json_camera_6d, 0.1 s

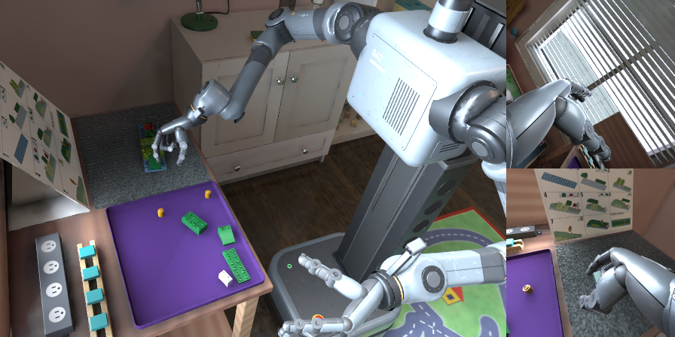R -237 -28 1111, -13 96 25, -96 -18 20, 26, tips 17 17 123, 26 75 124, 6 44 75, -13 40 66. L 71 195 605, -95 -28 11, 28 -71 65, 96, tips 17 13 122, 29 -106 123, 6 -107 125, -18 -107 121. Base. Camera 849, 10 -71 -70
{"right": {"position": [-0.237, -0.028, 1.111], "rotation": [-0.240, 0.211, -0.948, -0.962, -0.181, 0.204], "gripper": 0.026, "thumb": [0.017, 0.017, 0.123], "index": [0.026, 0.075, 0.124], "middle": [0.006, 0.044, 0.075], "ring": [-0.013, 0.040, 0.066]}, "left": {"position": [0.071, 0.195, 0.605], "rotation": [0.106, -0.650, -0.752, 0.280, -0.706, 0.650], "gripper": 0.096, "thumb": [0.017, 0.013, 0.122], "index": [0.029, -0.106, 0.123], "middle": [0.006, -0.107, 0.125], "ring": [-0.018, -0.107, 0.121]}, "base": [0.000, 0.000, 0.000]}

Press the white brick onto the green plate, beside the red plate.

{"right": {"position": [-0.212, 0.006, 1.078], "rotation": [-0.311, 0.178, -0.933, -0.935, -0.233, 0.267], "gripper": 0.026, "thumb": [0.016, 0.018, 0.123], "index": [0.026, 0.075, 0.124], "middle": [0.006, 0.044, 0.075], "ring": [-0.013, 0.040, 0.066]}, "left": {"position": [0.071, 0.196, 0.606], "rotation": [0.106, -0.650, -0.752, 0.280, -0.707, 0.650], "gripper": 0.096, "thumb": [0.017, 0.013, 0.122], "index": [0.029, -0.106, 0.124], "middle": [0.006, -0.107, 0.125], "ring": [-0.018, -0.107, 0.121]}, "base": [0.000, 0.000, 0.000]}
